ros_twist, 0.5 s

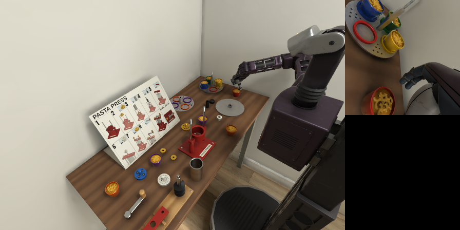R 464 -414 76, -14 -21 -97, 84 -54 0, 68, tips 12 -1 105, 20 79 105, 5 79 106, -9 34 55, -18 32 50. Base. Camera 0 574 739, 58 -49 -65, -70 -71 -8

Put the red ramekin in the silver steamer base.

twist: {linear: {x: 0.002, y: -0.001, z: -0.091}, angular: {x: 0.00, y: 0.00, z: 0.00}}
gripper: {position: 0.039}
thumb: {thumb_x: 0.000, thumb_y: 0.029, thumb_z: 0.000}
index: {index_x: 0.000, index_y: -0.033, index_z: 0.000}
middle: {middle_x: 0.000, middle_y: -0.035, middle_z: 0.000}
ring: {ring_x: 0.000, ring_y: 0.000, ring_z: 0.000}
little: {little_x: 0.000, little_y: 0.000, little_z: 0.000}
cmd_vel: {linear: {x: 0.000, y: 0.000}, angular: {z: 0.000}}
